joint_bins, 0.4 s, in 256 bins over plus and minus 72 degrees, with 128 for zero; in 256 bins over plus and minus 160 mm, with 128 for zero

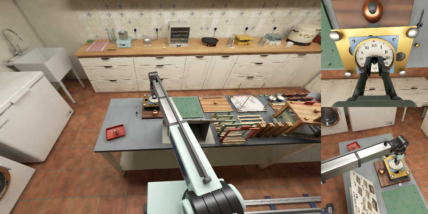R joints -13 87 189 189 0 -87 13, 865 188 129, 0 0 -100, 0 100 0, 17. Torso joints 711. Base. Head -2 48. Camera 34 167 900, 67 -3 -74, -4 -100 0

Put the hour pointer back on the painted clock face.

128 128 128 128 128 128 127 79 128 128 128 128 128 128
